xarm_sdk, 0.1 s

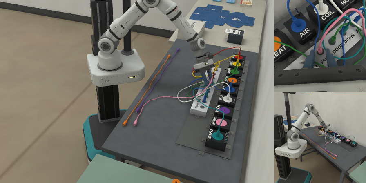R 445 507 67, 56 16 -81, 28 -96 0, 29. Base. Camera 1651 -252 994, -78 21 -59, 26 96 0
arm.set_servo_cartesian([445.0, 506.7, 67.2, -180.0, -36.0, 16.2])
arm.set_gripper_position(226)
base.move(0.0, 0.0, 0.0)

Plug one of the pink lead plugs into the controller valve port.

arm.set_servo_cartesian([434.5, 504.4, 83.9, -180.0, -36.0, 16.2])
arm.set_gripper_position(227)
